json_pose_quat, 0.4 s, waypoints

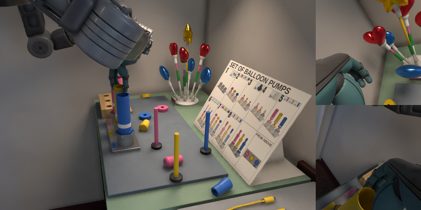R 330 29 961, 0 0 -100, -39 92 0, 38, tips 15 19 124, 24 73 125, 7 72 125, -10 41 58. L 477 350 1014, 0 -1 -100, -81 -58 1, 56, tips 15 -11 125, 23 -82 126, 6 -83 125, -10 -40 66. Base. Camera 209 -912 1285, 25 89 -38, 96 -27 -1
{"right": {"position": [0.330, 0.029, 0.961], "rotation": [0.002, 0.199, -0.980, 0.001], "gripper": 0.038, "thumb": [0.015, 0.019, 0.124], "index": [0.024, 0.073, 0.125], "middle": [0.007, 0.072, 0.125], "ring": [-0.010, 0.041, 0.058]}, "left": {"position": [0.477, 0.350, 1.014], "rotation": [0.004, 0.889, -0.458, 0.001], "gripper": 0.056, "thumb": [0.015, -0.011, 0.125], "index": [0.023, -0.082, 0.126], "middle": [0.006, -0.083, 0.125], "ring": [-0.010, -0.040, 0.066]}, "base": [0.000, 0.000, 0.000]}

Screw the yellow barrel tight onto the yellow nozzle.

{"right": {"rotation": [0.002, 0.080, -0.997, -0.005], "gripper": 0.023, "thumb": [0.017, 0.039, 0.120], "index": [0.023, 0.062, 0.123], "middle": [0.006, 0.061, 0.122], "ring": [-0.010, 0.041, 0.057]}, "left": {"position": [0.477, 0.351, 1.014], "rotation": [0.003, 0.889, -0.458, 0.001], "gripper": 0.057, "index": [0.023, -0.082, 0.125], "ring": [-0.010, -0.040, 0.065]}}
